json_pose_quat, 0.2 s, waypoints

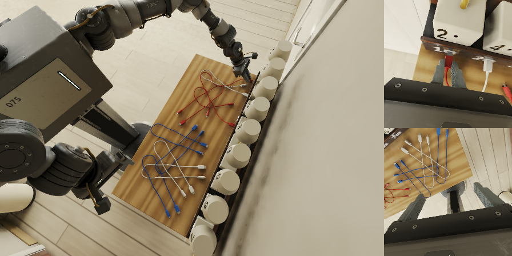R 456 -31 1210, 0 0 -100, 0 -100 0, 110. L 477 749 887, 59 16 -79, 27 -96 0, 16. Camera 668 110 1728, -26 23 -94, 74 67 -4
{"right": {"position": [0.456, -0.031, 1.210], "rotation": [0.000, 1.000, 0.000, 0.000], "gripper": 0.110}, "left": {"position": [0.477, 0.749, 0.887], "rotation": [0.043, -0.937, -0.127, -0.321], "gripper": 0.016}}

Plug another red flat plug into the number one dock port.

{"left": {"position": [0.480, 0.751, 0.887], "gripper": 0.000}}
